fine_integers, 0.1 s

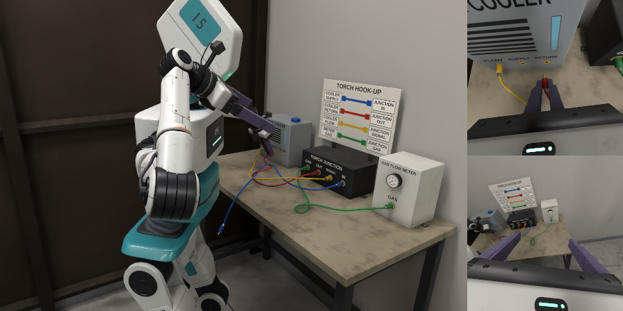R 292 -130 1285, 62 61 -50, 55 -79 -29, 128. L 256 693 907, 35 38 -86, 74 -67 1, 16. Base. Camera 411 -998 1470, -19 93 -33, 98 21 1
29239,-13031,128505,-22784,-5123,-11466,12800,25555,69274,90668,-25899,-11577,-7234,1612,0,0,0

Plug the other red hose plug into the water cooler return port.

29236,-13043,128505,-22783,-5123,-11469,12800,26650,69446,89780,-26556,-10609,-7114,1,11,22,-4
